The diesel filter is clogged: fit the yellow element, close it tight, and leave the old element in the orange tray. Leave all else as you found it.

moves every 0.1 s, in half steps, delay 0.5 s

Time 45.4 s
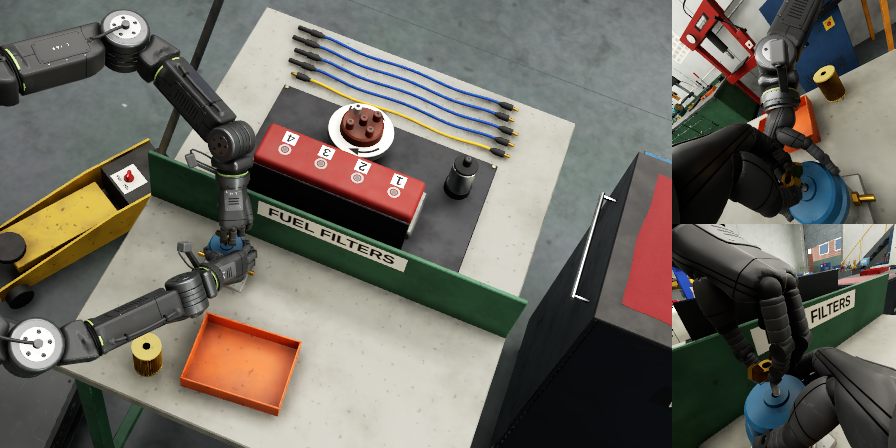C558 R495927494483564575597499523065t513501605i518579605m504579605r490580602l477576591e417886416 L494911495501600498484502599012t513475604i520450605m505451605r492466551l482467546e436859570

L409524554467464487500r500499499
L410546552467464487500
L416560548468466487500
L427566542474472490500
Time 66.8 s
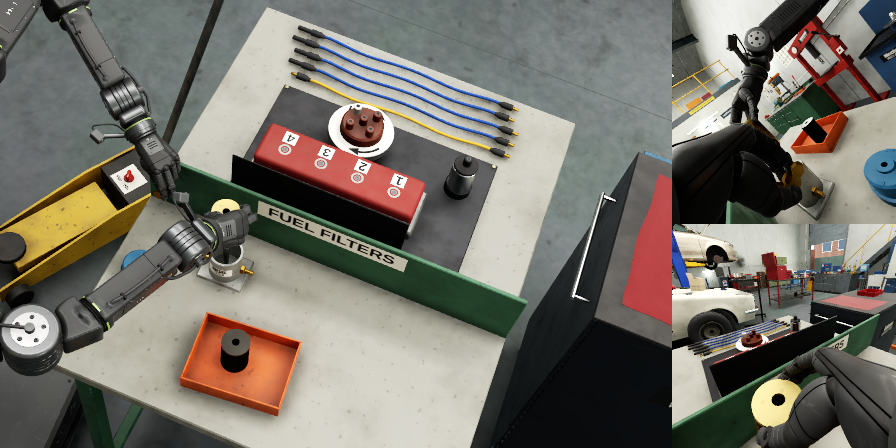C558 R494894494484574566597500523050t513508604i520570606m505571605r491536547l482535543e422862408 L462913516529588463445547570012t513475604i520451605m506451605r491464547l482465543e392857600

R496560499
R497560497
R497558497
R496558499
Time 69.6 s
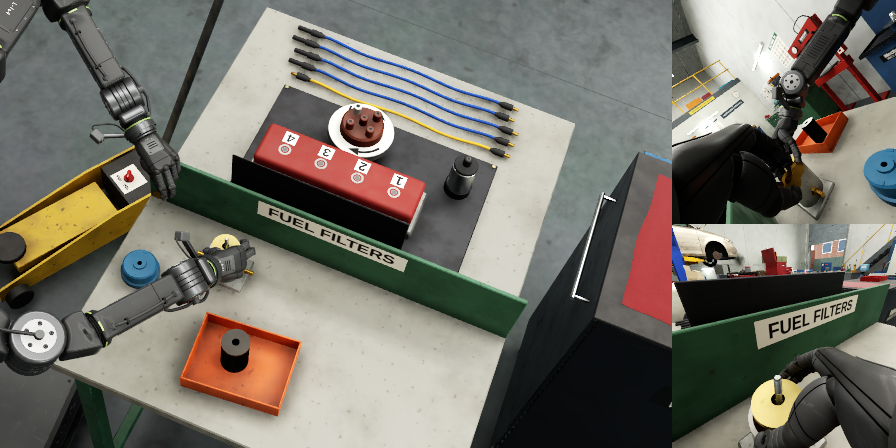C558 R494928494485574565597499523071t513497605i520581606m505581605r491535548l482533544e419882416 L462913516529588463446547570012t513475604i520451605m506451605r491464547l482465543e392858600

R405422458508500501500r500499502e475438385
R375452467509498504500m500499500r500500502l501500501e465450387
R360482472511498504500e457472397
R363522477510498506500e451512412
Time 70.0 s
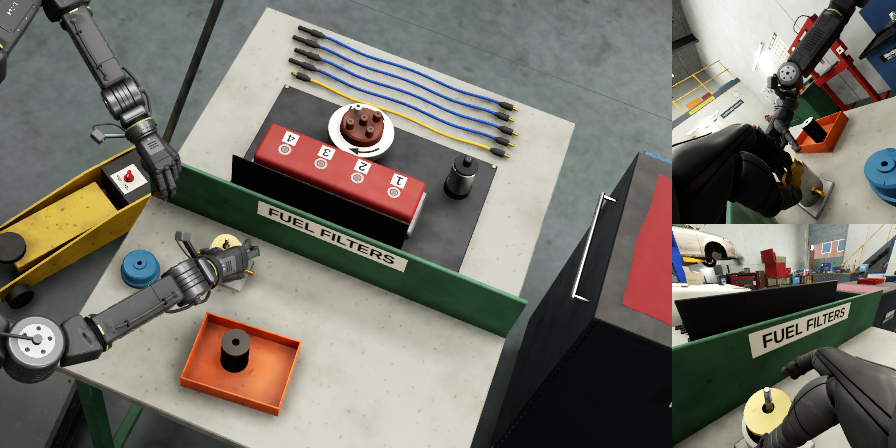C558 R493916487486574566597499523080t513493604i520585606m505587605r491534553l481533548e420875407 L462913516529588463446547570012t513475604i520451605m506451605r491464547l482465543e392858600

R373558479511498504500l500500501e449552432
R389590481509498504500
R403608485507498503500
R421608488506498502500
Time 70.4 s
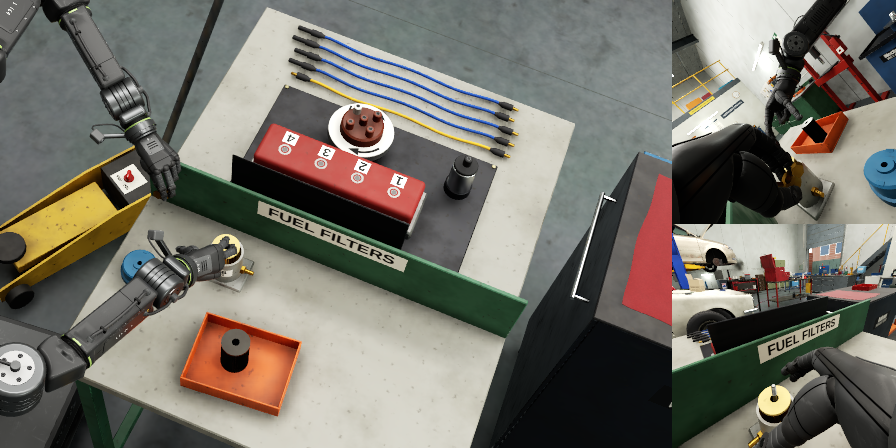C558 R479909482486572568598498522079t513493604i520585606m505586605r492533555l482533549e415866390 L462913516529588463446547570012t513475604i520451605m506451605r491464547l482465543e392858600

R436594492506498502500
R457564494
R475536497
hold
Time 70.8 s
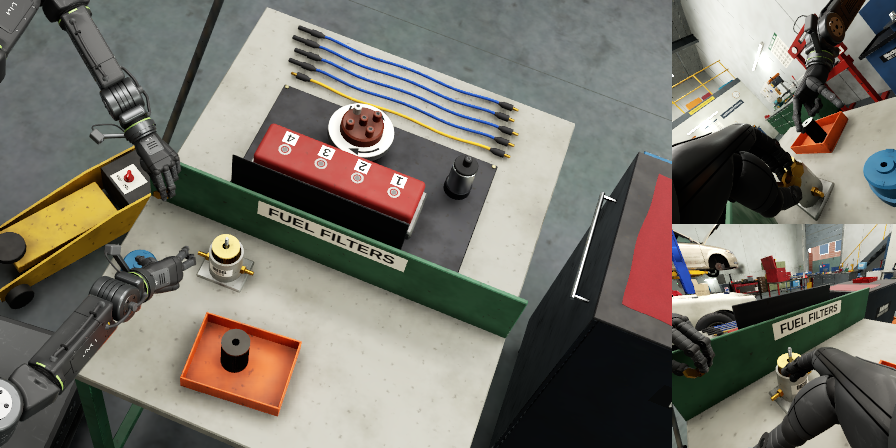C558 R461920479484568571597499522079t513493604i520585606m505586605r492533555l482533550e407877380 L462913515529588463445547570012t513475604i520451605m506451605r491464547l482465543e392858600

hold
hold
hold
hold
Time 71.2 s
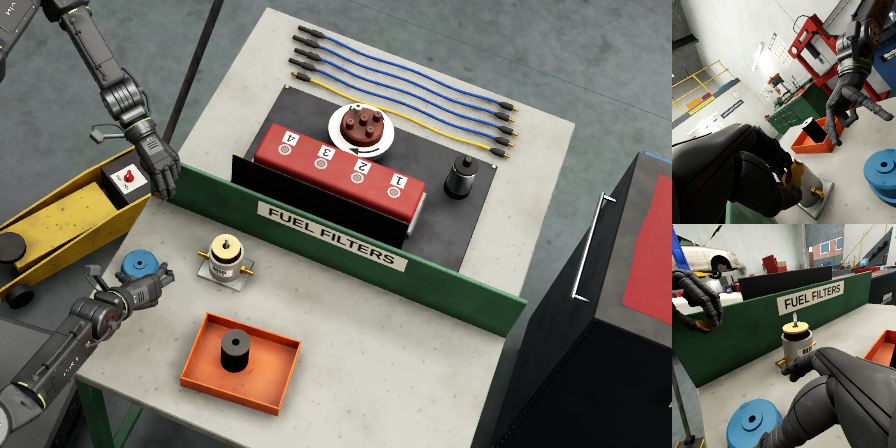C558 R454932478483566573597500523079t513493604i520585606m505586605r492533555l482533550e401887378 L462913516529588463445547570012t513475604i520451605m506451605r491464547l482465543e392858600

Ri499501500r500500501
Rt500498499i499502499m500501500r500498510l501498504
Rt500497499i498503499m499503500r499511534l501499520
Rt500496499i498503499m498504500r497535545l498520538
Rr498557532l493549532
Rr499542513l494553513 Lt502491498i499502499m499505497
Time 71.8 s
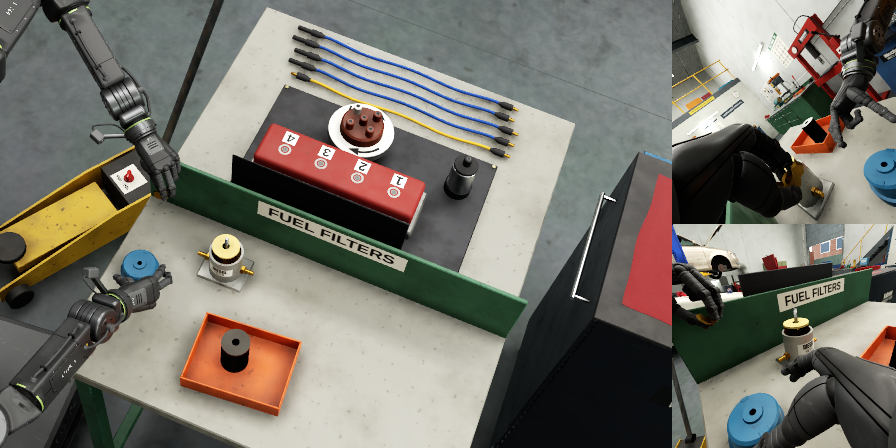C558 R453933478483566573597500523080t513493604i520586605m505586605r492533556l482533550e400887378 L462913516529588463445547570012t513475604i520451605m506451605r491464547l482465543e392858600

Rr500524500l497532498
Rr500509498l500514495
R497502501r500505499l500505498
R494518515 Lt499492498i500504499
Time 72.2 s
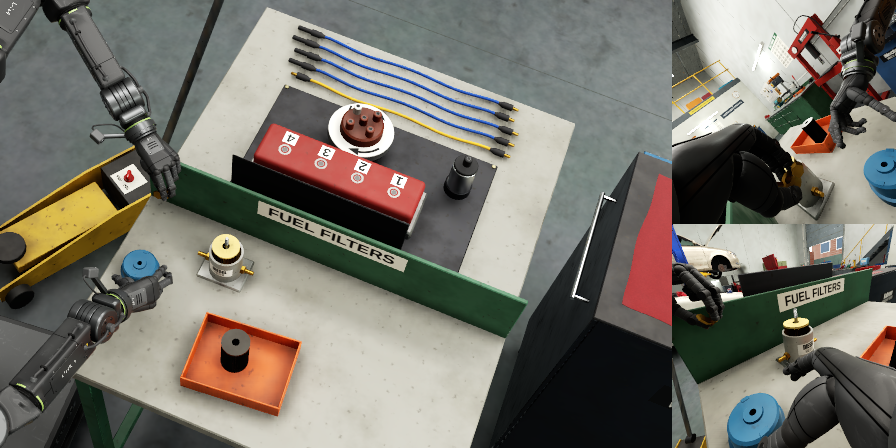C558 R453933479483566573597500523081t513490603i518588605m503589605r489565603l480552589e400887378 L462913516529588463445547570012t513475604i520451605m506451605r491464547l482465543e392858600

R489538532
R487550544
R486554551
R488546545
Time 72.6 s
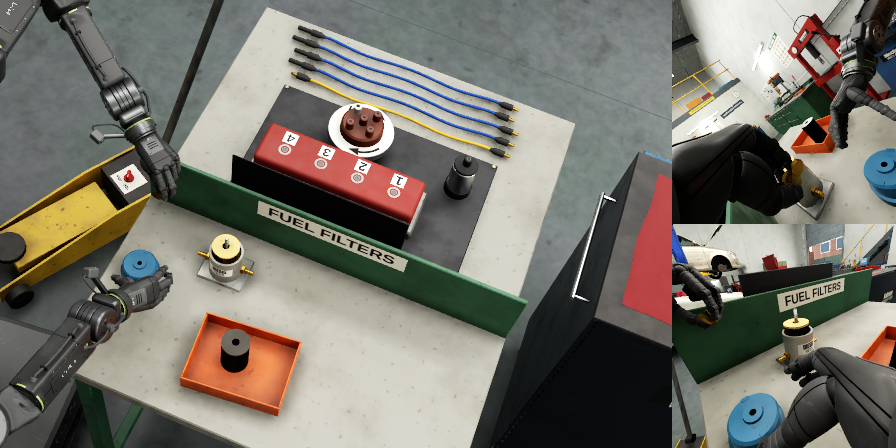C558 R453933479483566573597500523081t513489603i518589604m503590605r489590602l477587586e400887378 L462913516529588463445547570011t515474604i520449605m505452604r491464547l482465543e392858600

R490536537
R491522522
Lt498492498m500503499
hold
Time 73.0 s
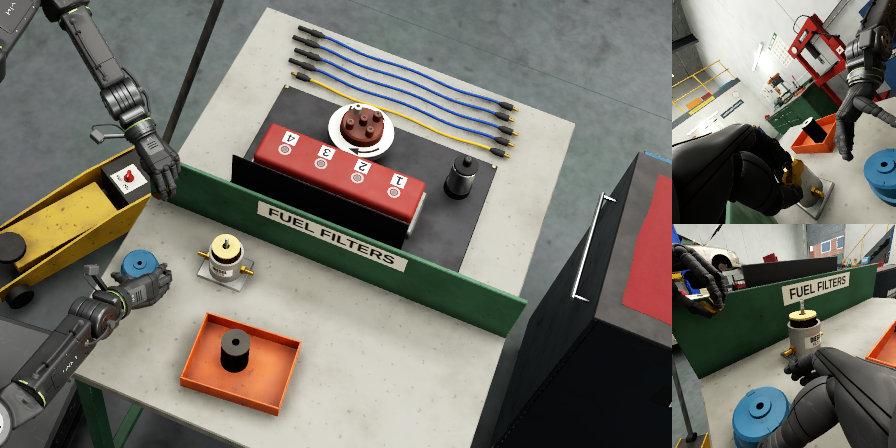C558 R452940485483566573597500523081t513489603i518589604m503590605r489590602l477587586e400894383 L462913516529588463445547570011t514474604i520450605m505452604r491464547l482465543e392858600

R497500501
hold
hold
Rt500503501i500497501m500496500r500497500l500498501
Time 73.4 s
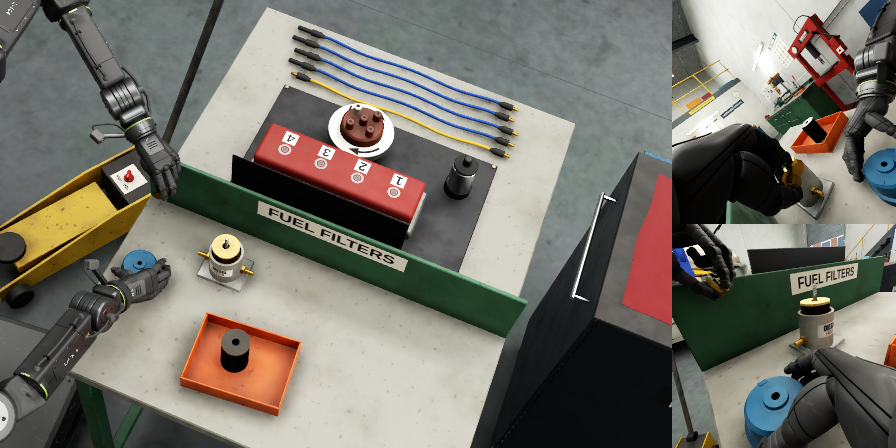C558 R451944489483566573597500523081t513489603i518589604m503590605r489590602l477587586e399899388 L462913516529588463445547570011t513474604i520450605m505452604r491464547l482465543e392858600

Rt500508501i500492501m500491500r500491500l500494503
Rt500511501i500488501m500487500r500489500l500492504
Rt500506500i500493500m500494500r500490500
Rt500505500i500502500m500495501r500496500l500498501
Rt500510501i500498500m500498500r501500500l500496501
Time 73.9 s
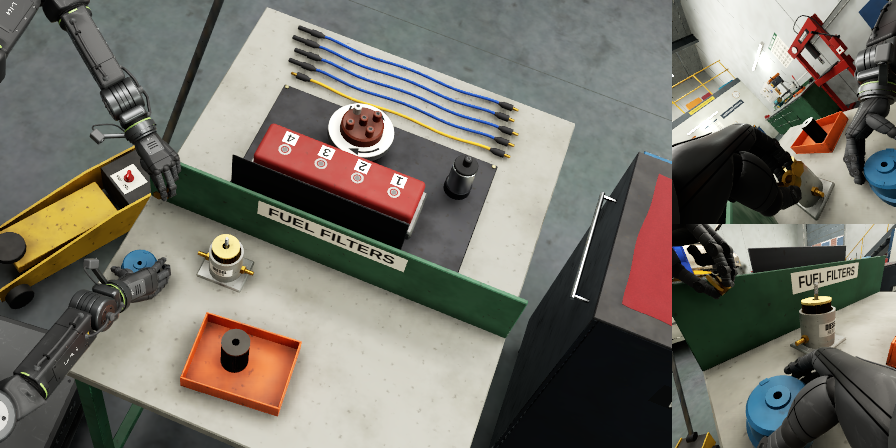C558 R451944489483566573597500523081t513490603i518588605m503589605r489590602l477587586e399899388 L462913516529588463445547570011t512474604i520450605m505451605r491464547l482465543e392858600

Rt501527500i500487501m500493500r500497500
Rt502542495i499478500m500488499r500494500
Rt503545492i499477499m500486498r500492500
Rt502544491i499476498m501485498l500499501
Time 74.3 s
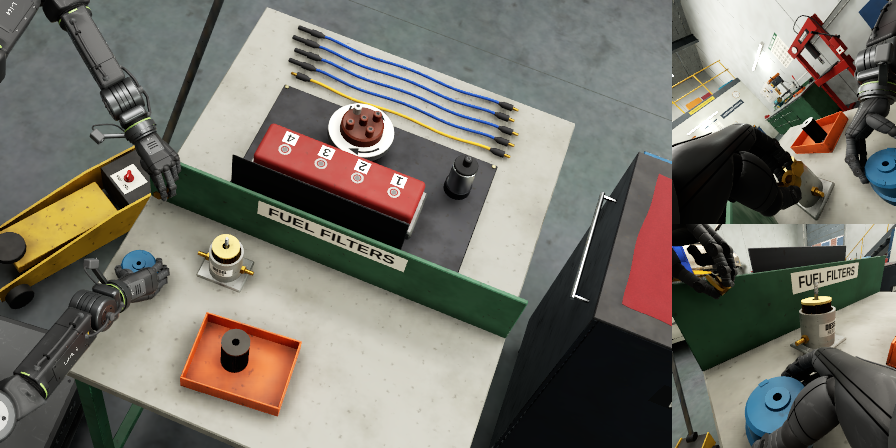C558 R451944489483566573597500523069t513498604i518581606m503578605r489579602l476579590e399900388 L462913516529588463445547570011t512474604i520450605m505451605r491464547l482465543e392858600

Rr501492500
hold
R498492499i500476499r501492501
R498460499e512476492 Lt501492498
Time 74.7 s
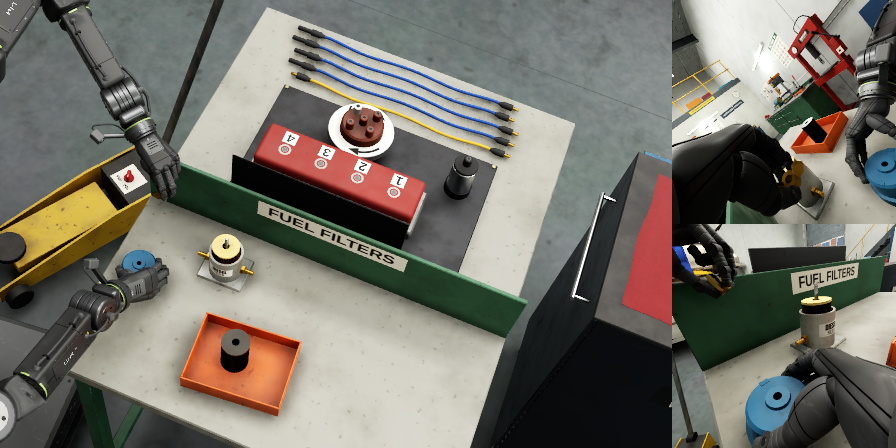C558 R451944489483566573597500523064t513501605i517578606m503578605r489579602l476576591e399900388 L462913516529588463445547570011t512474604i520450605m505451605r491464547l482465543e392858600

R501420498e521458485
R508386501t501542492e532438480
R517366500500500500500
R531360504
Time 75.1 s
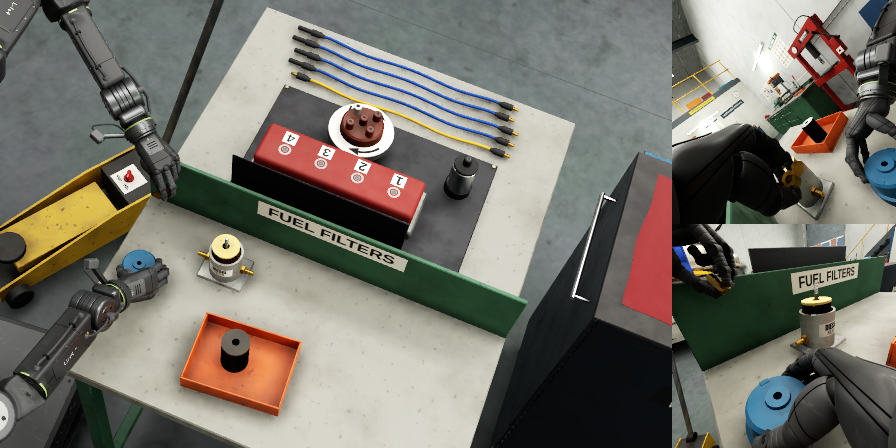C558 R451944489483566573597500523064t514501605i517578605m503578605r490579602l476575592e399899388 L462913516529588463445547570011t512474604i520450605m505451605r491464547l482465543e392858600

R543360504t501543491m501484498r499495500
R562368507
R577380507e551402525
R600408510e550412542
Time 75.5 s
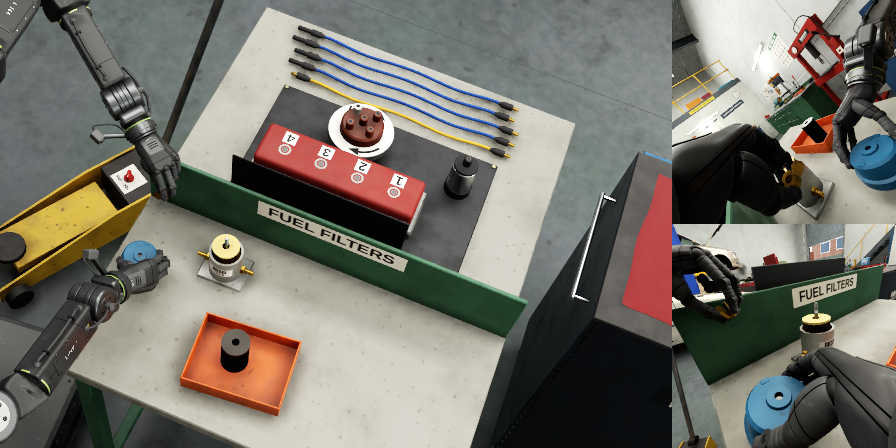C558 R453930490483566573597500523064t513502605i517579605m503579605r491577603l476575592e403892385 L462913516529588463446547570011t512474604i520450605m505451605r491464547l482465543e392858600

R616438512e547434560
R629476513e540470576
R633504512e537506597
R620522511e528528602
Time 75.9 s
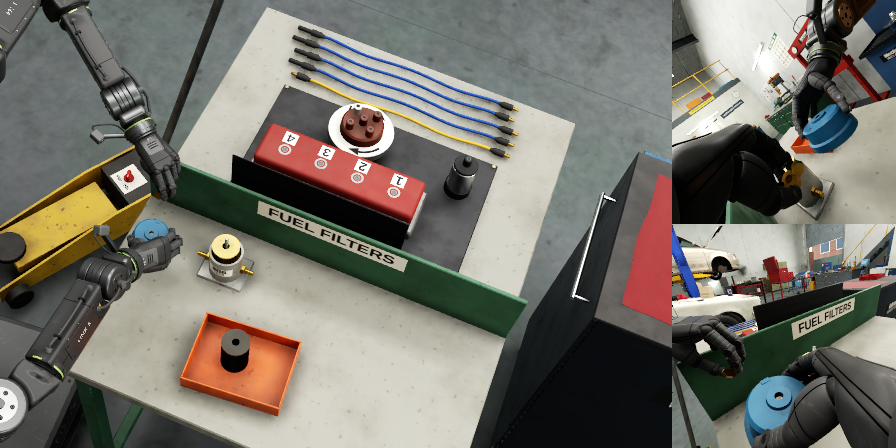C558 R463908491483567573597500523064t513502605i517579605m503579605r490577602l476575592e411878386 L462913516529588463445547570011t512474604i520450605m505451605r491464547l482465543e392858600

R598530509e517534593
R561526505
hold
R510510497t501543491r498494500
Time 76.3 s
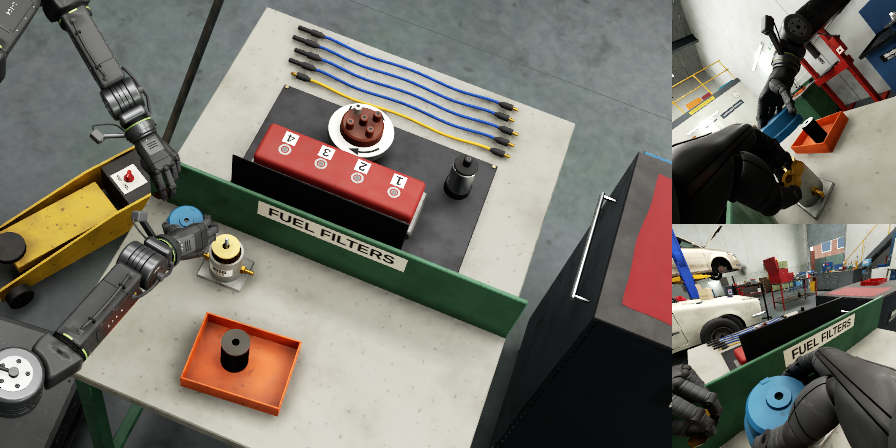C558 R480903493482567572597501524064t513502605i517579605m503579605r490577602l476575592e418871397 L462913516529588463445547570011t512474604i520450605m505451605r491464547l482465543e392858600

R501502496
hold
hold
R500510500490502494500
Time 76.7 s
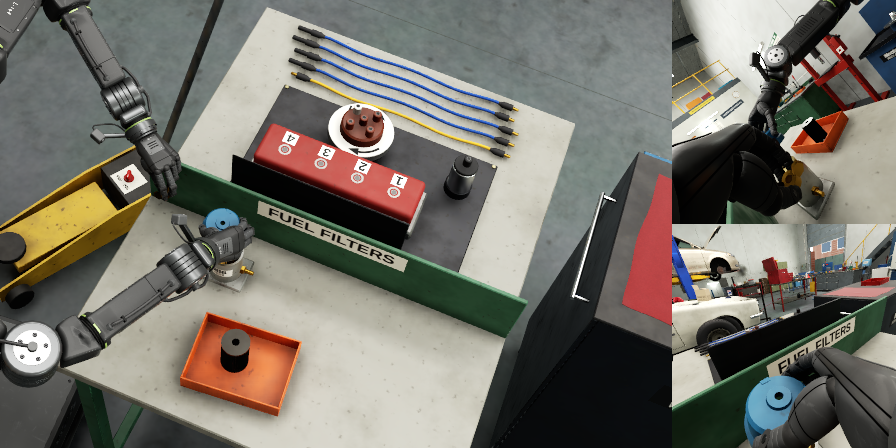C558 R493907494482566573597500524064t513502605i517579605m503579605r490577602l476575592e420875409 L462913516529588463445547570011t512474604i520450605m505451605r491464547l482465543e392857600

R501522503482500491500
R501538503482500491500
R498550499
R496552499
R496546499t500543491i501475498 L500498496
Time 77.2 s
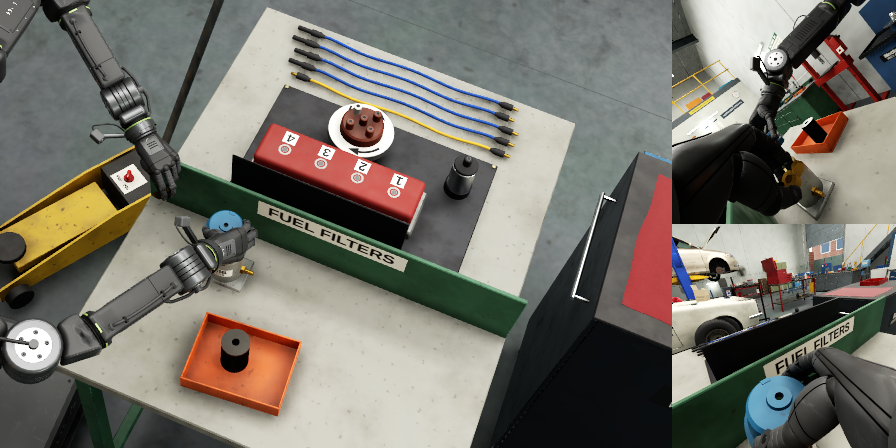C558 R494908494483566573597500523064t513502605i517579605m503579605r490576602l476575592e420875409 L462913516529588463445547570011t512474604i520450605m505451605r491464547l482465543e392858600

R496538499 L516496487507508503500
R496530499498500499500 L531492476515516506500
R497528497 L546488465522524509500
R497526497t502542492i500476499 L555484455528530511500t501491497i499505498m500503499
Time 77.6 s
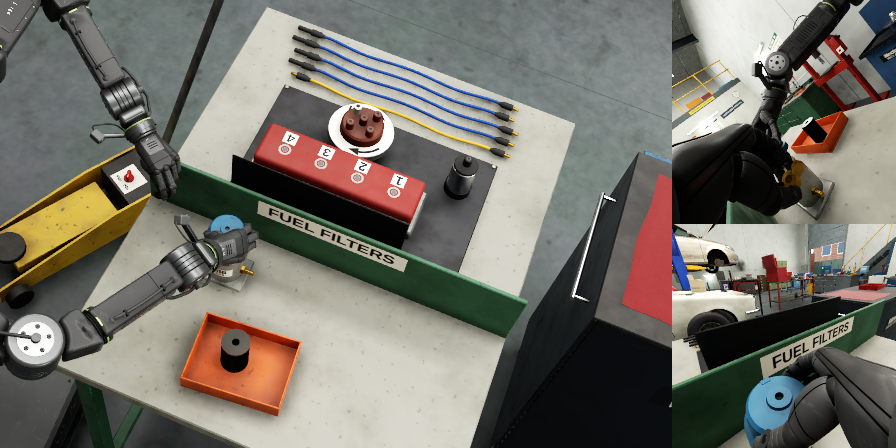C558 R494915494486573567597498523064t513502605i517579605m503579605r490576602l476575592e420876412 L462913516529588463445547570011t512474604i520450605m505451605r491464547l482465543e392858600

R497526497 L561480449530534512500t501490497
R496526499t502540492i500477499m500485498 L564478448532536513500t501489496i498506498m500504498
R496524499 L568480448532536513500m500505498
R496522500 L570484448532534513500
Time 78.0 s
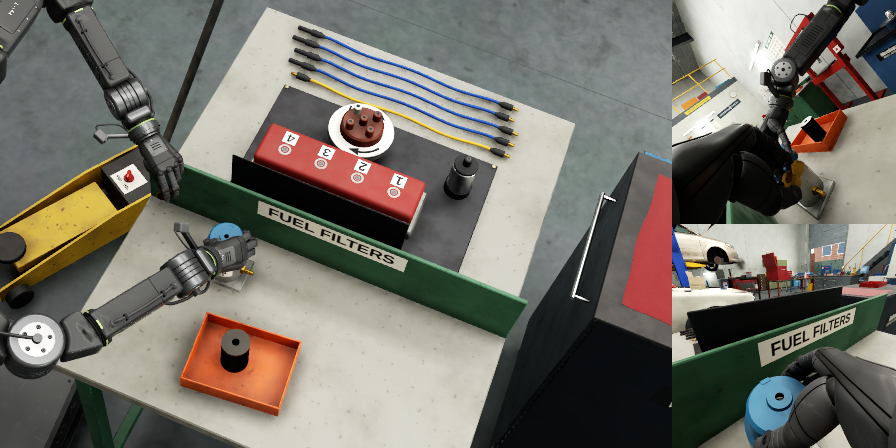C558 R494921494486573566597498523064t512502605i518578605m503579605r490576602l476575592e419880413 L466913514524591467449541575011t512474604i520450605m505451605r491464547l482465543e398858598

R496516499t502539494i501478500m501486499 L574492444532534513500
Rt502536495i501480500m501487499r498495500 L579502441532534513500
Rt500533496i501481500 L579512441530530512500
Rt499532496i500481500m500488499 L571518447525526508500
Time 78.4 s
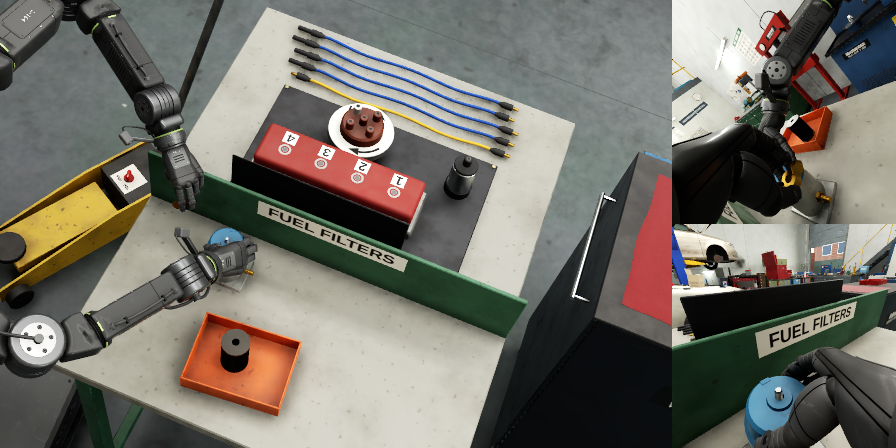C558 R495925494486574566597498523064t512501605i518578605m503579605r490576602l476575592e419882415 L475911507514596478460526588011t513474604i519450605m505451605r491464547l482465543e414860590

L553516459517518505500
Rt498531497i500482500 L531512476
hold
L503502497
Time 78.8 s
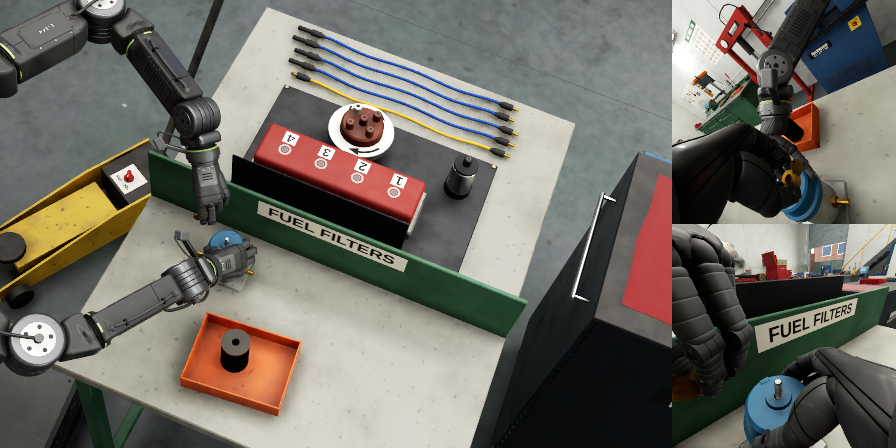C558 R495927494486574566597497523065t514501605i518578606m504579605r490576602l476575592e418883416 L487911500504600493476508597011t513474604i519450605m505451605r491464547l482465543e431861576

Lt500493498i500505499m500503499
Rt497533496
hold
L498500499
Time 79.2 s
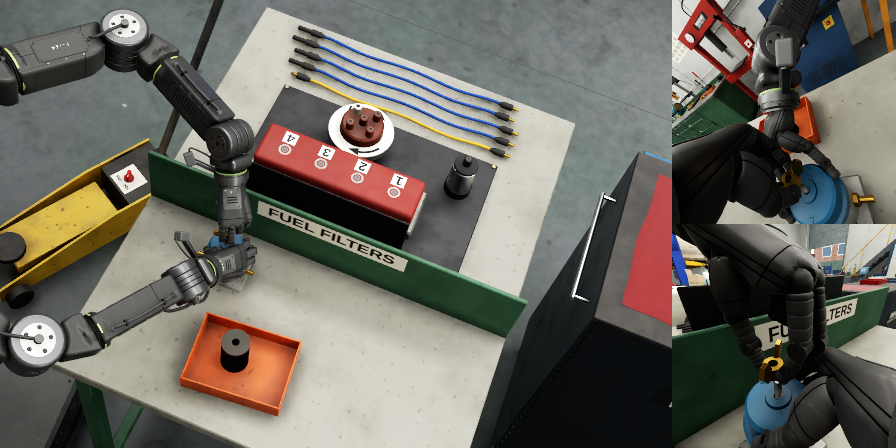C558 R495927494487574566597497523065t514501605i519578606m504578605r490576602l476575592e418883416 L495913494500600502486498599011t513474604i519450605m505451605r491464547l482465543e439862565

L495504502497500501500
L495510502
L495516502
L496520500
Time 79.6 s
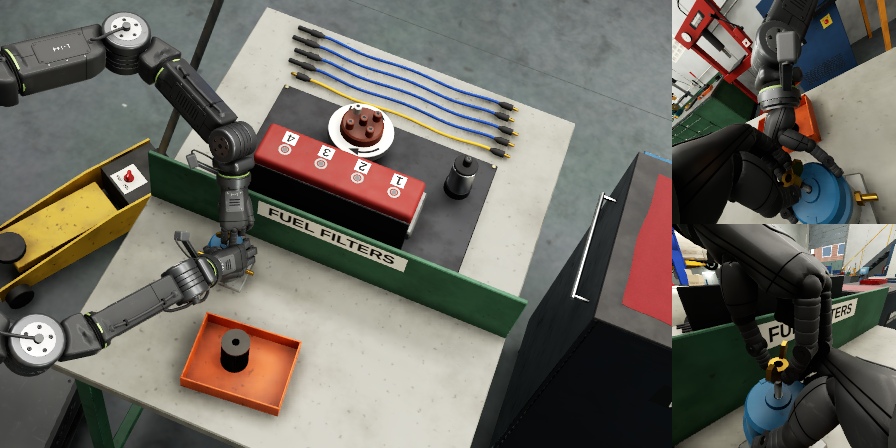C558 R495927494487574566597497523065t514501605i519578606m504578605r490576602l476575592e418883416 L495913494500600502486498599011t513474604i520450605m505451605r491464547l482465543e439862565

Rt497532497r498495501 L498520499
L498520499
L498522499t500491498i499505498m500504498
L498520499t500490498i499506498
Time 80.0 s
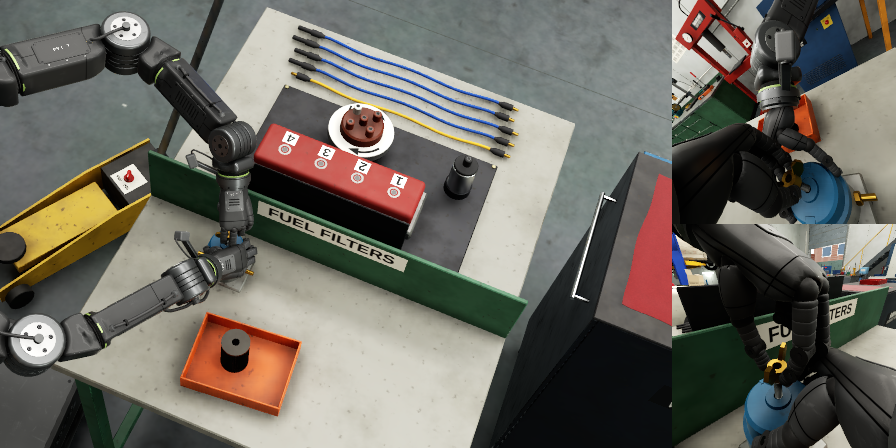C558 R495927494487574566597497523065t514501605i519578606m504578605r490576602l476575592e418883416 L495915494500600501486499599011t512474604i520450605m505451605r491464547l482465543e439862566

Rt497536495i499479500m500487499 L498518499t500489497m500505498
Rt497540493i499477499m500486498
Rt497541492i499476499m500485498
Rt497542492 Lt502490497
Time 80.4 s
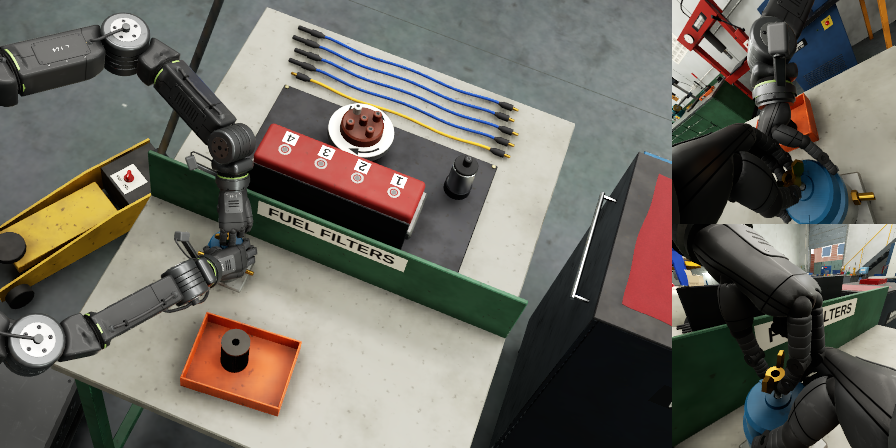C558 R495927494486573567597497523065t514501605i519578606m504578605r490576602l476575592e418884416 L495917494500600500486500599011t512474604i520450605m505451605r491464547l482465543e438864566

hold
Rt497541493
R496506500 Lt501495499i499503499m499503499
R496510500t497542492 Lt499500500i500501500m500501500
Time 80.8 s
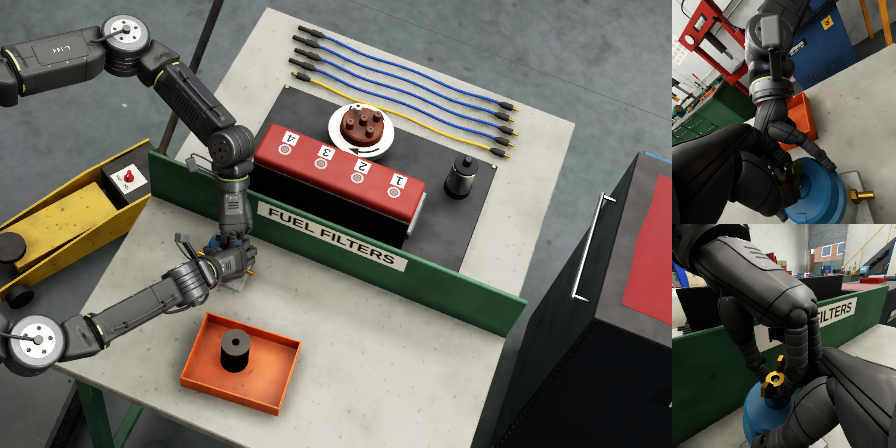C558 R495927494486572568597497523064t514501605i519578606m504578605r490576602l476575592e418884416 L495918495500600499486501599011t511473604i520450605m506451605r491464547l482465543e438864566

Lt500501500i500499500m500499500
Lt500501500i500498500m500498500
Lt500502500i500498500m500498500
Lt500503500i500497500m500497499
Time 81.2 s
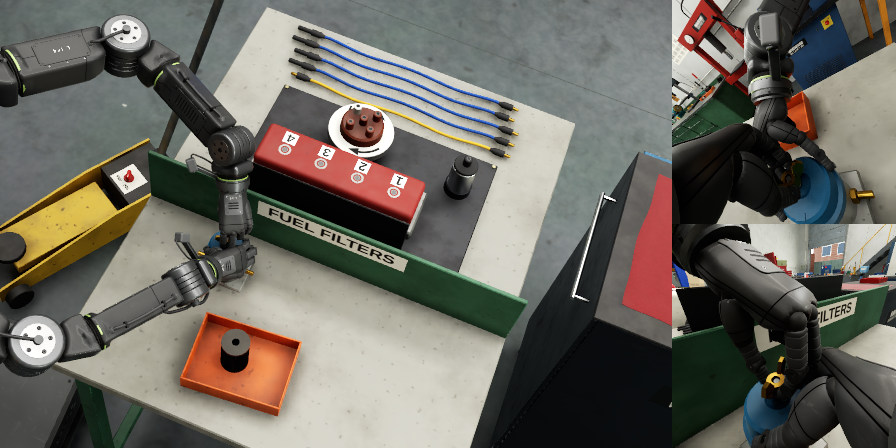C558 R495927494486573567597497523064t514501605i519578606m504578605r490576602l476575592e418884416 L495918495500600499486501599011t512473604i520450605m506451605r491464547l482465543e438864566

L497488497503498503500t501508500i500492500m500489499r500502502l500502502
L496458499506498502500t501505500m499487499r500501502l500501502
L495438502513492505500m499487499r500501505l501502505
L491432505523484507500t501501500m499488499l500500503
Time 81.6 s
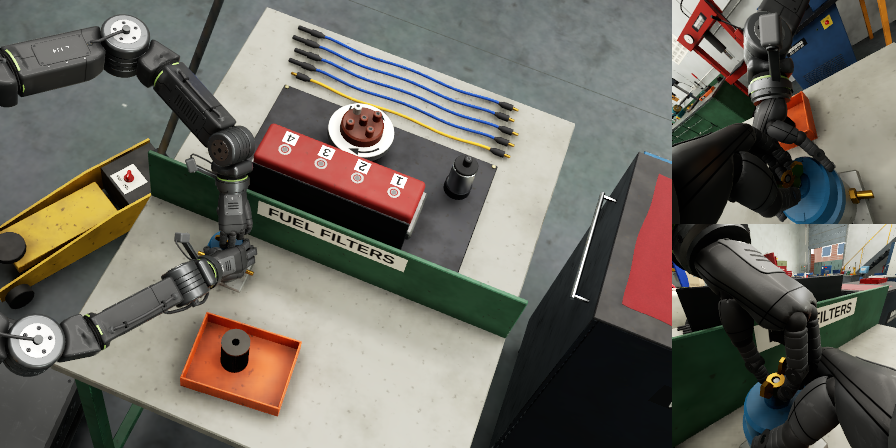C558 R495927494486573567597497523064t514501605i519578606m504578605r490577602l476575592e418884416 L495919495500600500486500599014t511475604i520448605m506449606r491464547l482465543e438864566

L488448514533478509500l500500502
Rt496542492r501493500 L485462522539472511500m499499500r500500502l500500501
L483470526543470511500m500504501l500500501
L483474527545470511500m500506501r500500502l501500501
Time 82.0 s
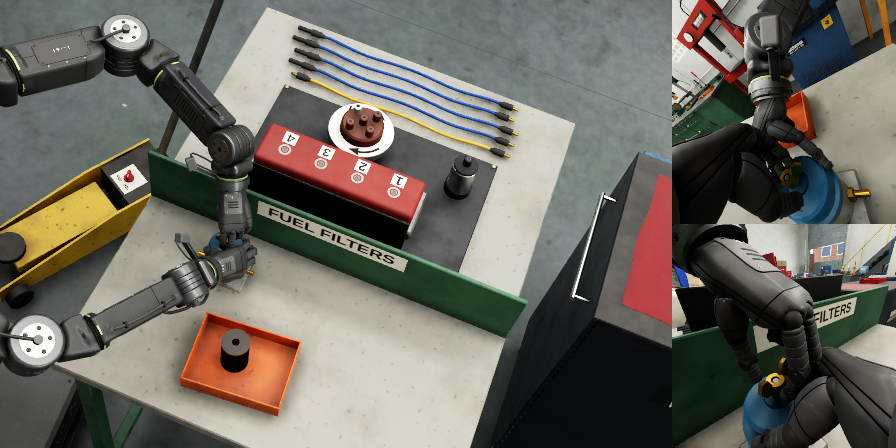C558 R495927494486573567597497523064t514501605i519578606m505578605r489578602l476575592e418884416 L494916495499600501485499599027t512481604i520441605m506443605r491465549l481466545e438862566

L487478523538474509500l501500501
L492486514526484506500
Lr500501501l500500501
hold
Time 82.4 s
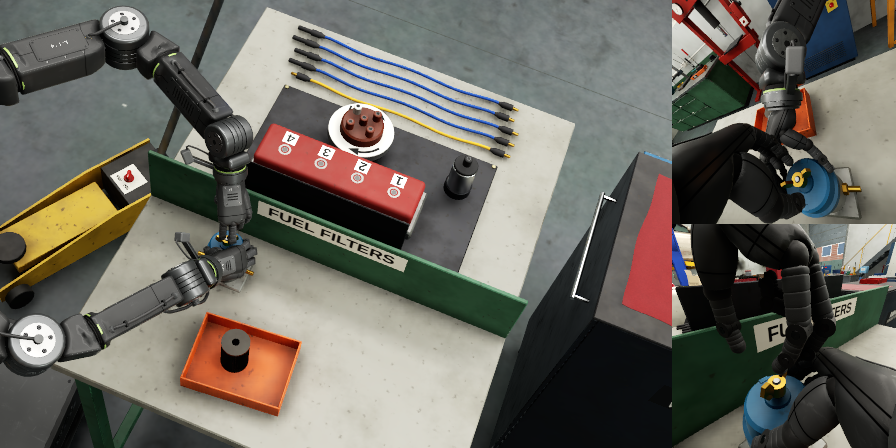C558 R495927494486573567597497523064t514501605i519578606m504578605r488578602l476575592e418883416 L492908498493598517474482595033t512482604i520440606m505434604r491465553l481467548e439856565

hold
hold
Rt495541492r502492501 L498498499i500499500
Lt513494500i500492500m501496501r500500501
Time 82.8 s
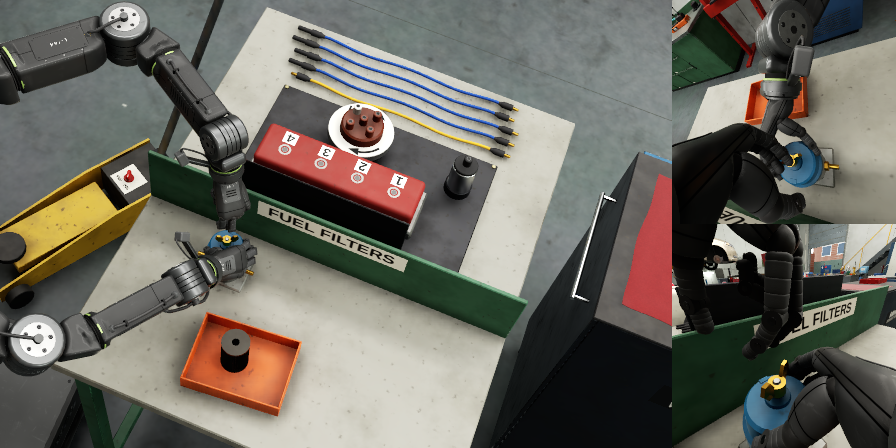C558 R495927494486573567597497523064t514501605i519578606m504578605r489578602l476575592e418883416 L490905502486593533464464586030t513482604i520440606m505439605r491465555l482467549e440852563

Lt533479494i502471497m500484503r500500514l501501506
Rr501493500 Lt542462482i502451485m500455497r497477541l497494525
Lt530450468i502455480m499444485r494434538l489465537
Lt502449462i501470479m498454480r494418512l481437519
Lt493467474m499480488r497437486l487441499
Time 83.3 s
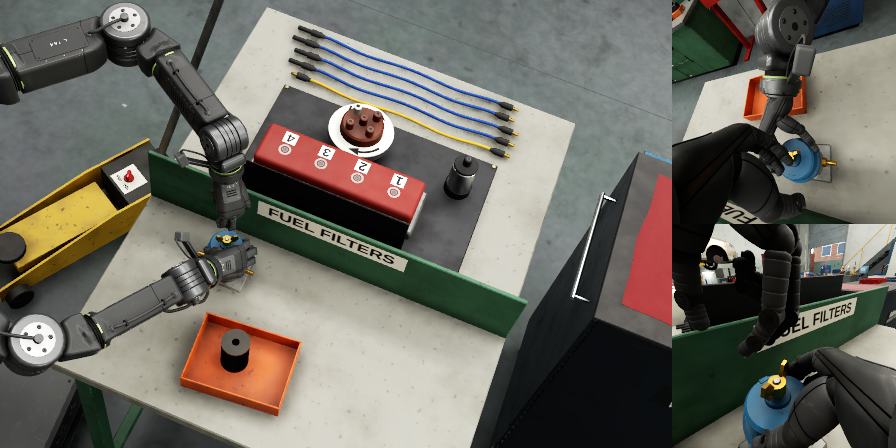C558 R495927494486573567597497523064t514501605i519578606m505578605r490578602l476575592e418883416 L490905502485593535464462585031t516481604i520437606m505439605r491466556l482467549e441852563

Lt491484487i500497497m499490492r500479489l495470490
Lt494496499i500503503m499499499r501496497l499491493
Lt495505508i501508508m499534509r501523513l500504503
Lt490512514i500517513m499573491r504565506l507535510
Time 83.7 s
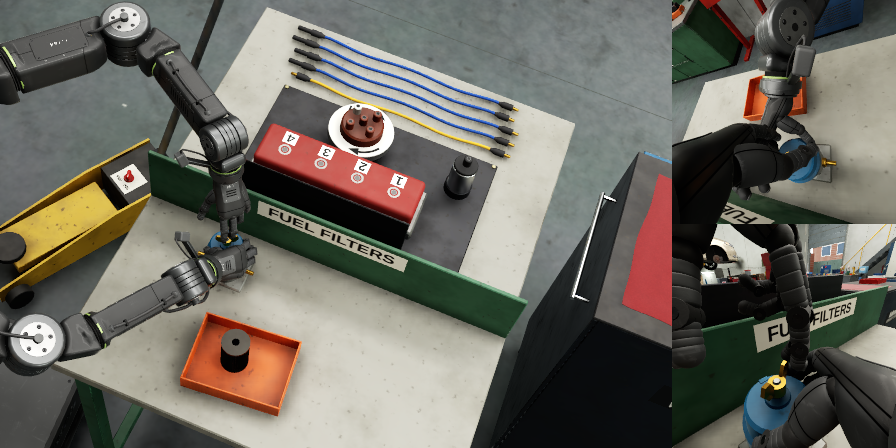C558 R495927494486573567597497523064t514501605i519578606m505578605r490578602l476575592e418883416 L490905502485593535464462585032t559430575i523385588m505386599r486408600l469435589e441852563

Lt484517514i500519513m500574460r506581472l515563492
Lt482514508i501516509m501544450r505556450l514556465
Lt488508503i501510505r502518457l513527461
Lt494504501m500501490r500500482
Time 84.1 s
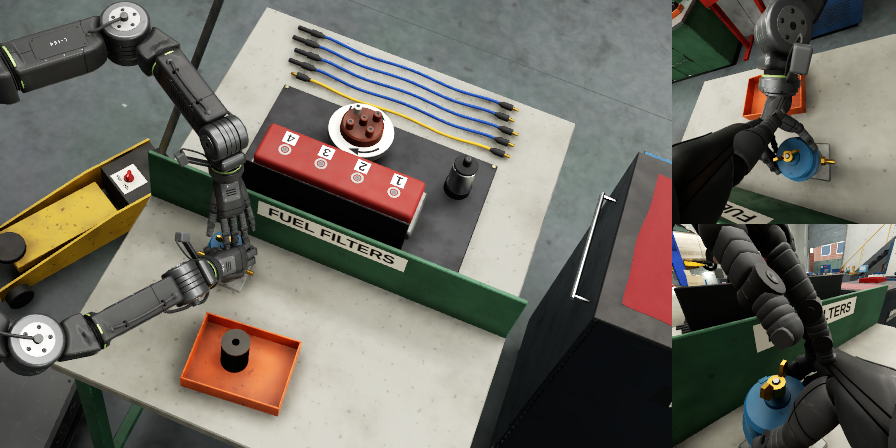C558 R495927494486573567597498523064t514501605i519578606m505578605r490578602l476575592e418884416 L490905502485593535464462585014t548415566i523385587m504393603r486390592l465404578e441852563

Lt499502500m500500495r500499494l500499492
L498502499t500502500m500499496l500499496
L497518501r500500499
R494510500t495540493i498477499m499486499 L496536500e501506498
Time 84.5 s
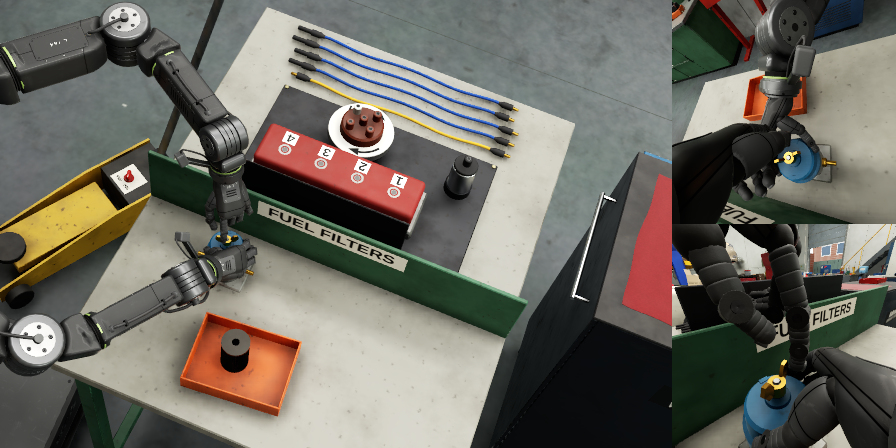C558 R495927494486573567597497523064t514501605i519578606m505578605r490578602l476575592e418883416 L490905502485593535464462585000t529432579i524406601m504467559r492469555l481469554e441852563

L496546500e500512500
L495546502
L487532512
L478516523
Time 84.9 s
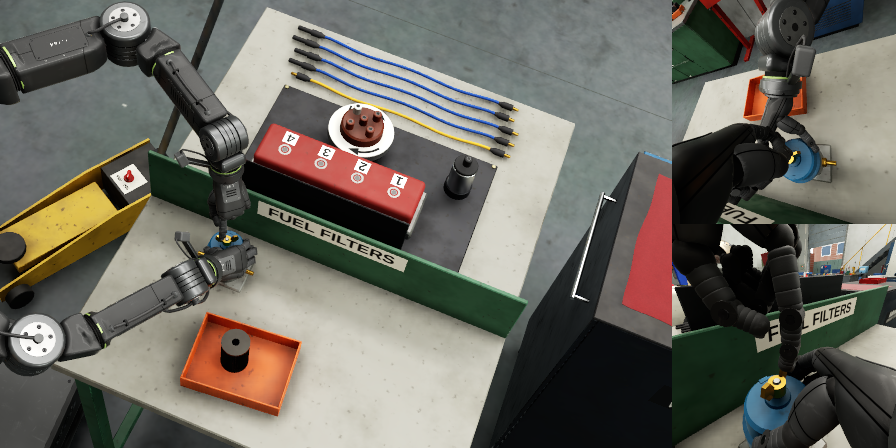C558 R495927494486573567597497523064t514501605i519578606m505578605r490578602l476575592e418883416 L490905502485593535464462585000t528434579i524408602m504467554r492469549l481468546e441852563

L481504538
L494500547
L514500546
L531500540
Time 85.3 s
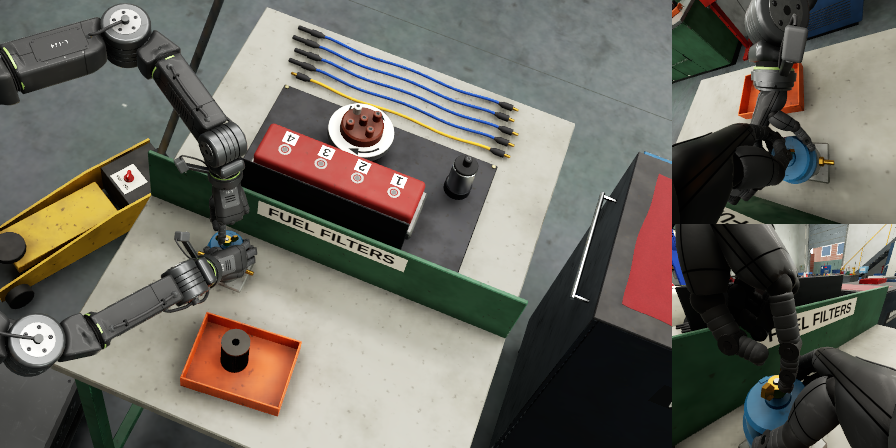C558 R495927494487573567597497523064t514501605i518578606m504578605r490578602l476575592e418883416 L489912503485593535464462585000t528435579i524408602m504466554r492469549l482468546e440854563

L542500523i499505502
L550500505i498505502
Rt496541492i499476498m500485498r500493501 L546500482i497504502
L538500464i497502501
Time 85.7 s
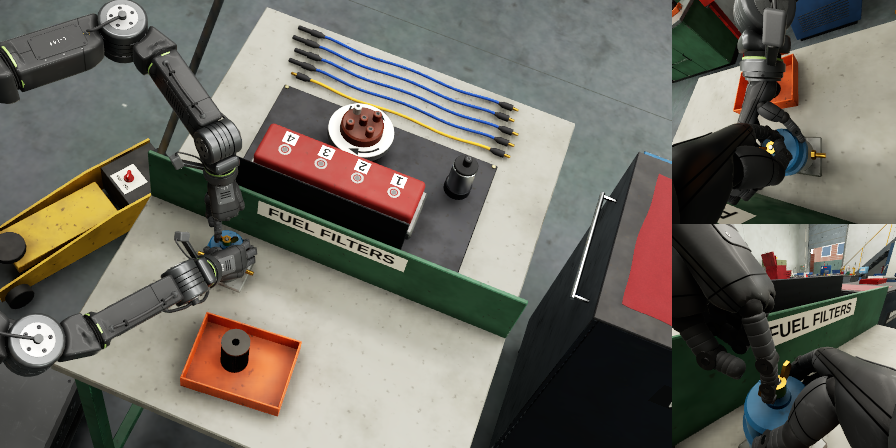C558 R495927494487573567597497523064t514501605i518578606m504578605r490577602l476575592e418883416 L488913509485593534464463585000t528435579i525404600m504466554r492469549l482468546e437855568

L519500452
Rt496540493i499476499 L500500446i497499500e520496465
Rt496538493i499477499m500486498 L478500452i498495498e507490481
L462500461i499493497
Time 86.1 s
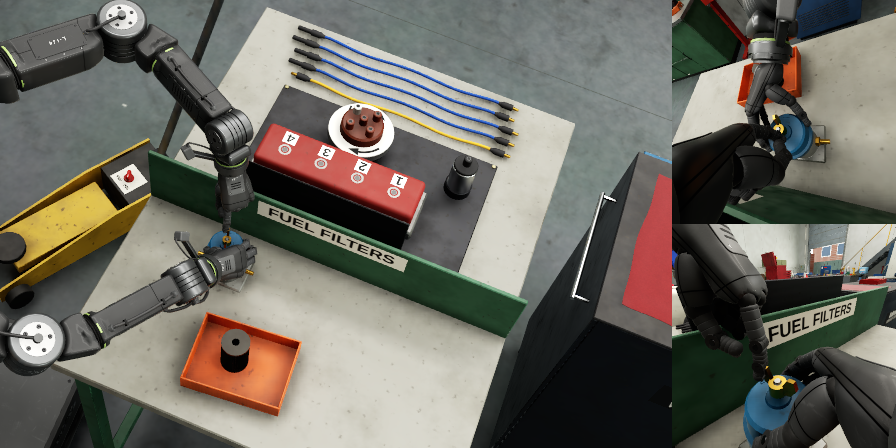C558 R495927494487573567597497523064t513501605i518578606m504578605r491577602l476575592e418883416 L494913512485593534464462586000t528435579i526409602m504466554r492469549l482468546e439856565

Rt496537494i500478499m500487499r499495500 L450500480i501492497
Rt496535495i500480500m500488499 L446500500i501495498
Rt495532496i499481500m500489499r498496501 L452500522i502496499
Rt495530497i499483500 L465500540499500502500i503498499
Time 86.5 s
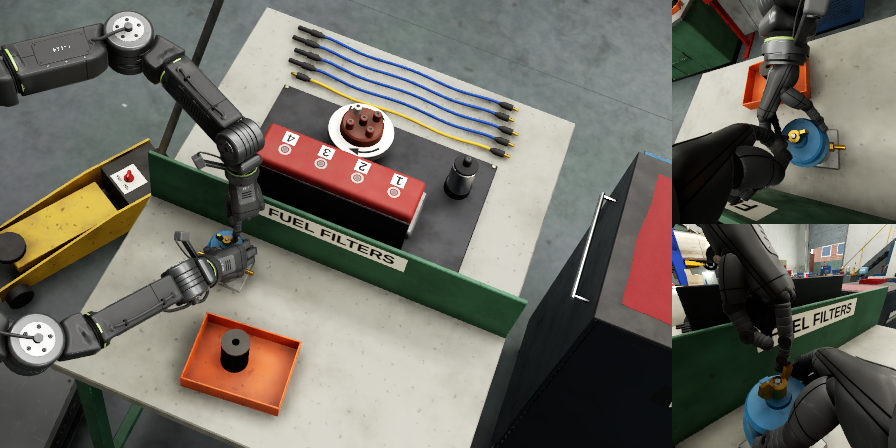C558 R495927494487574566597497523064t513501605i518578605m504578605r491576602l476575592e418883416 L497913505485593535464462585000t528435579i522415605m504466554r492469549l482468546e442855559

Rt495528497 L484500550
Rm499490499r499496500 L503500551i503502501
Ri499483500 L524500542i503503502
Rt495527498i499484500 L539500531i503505503
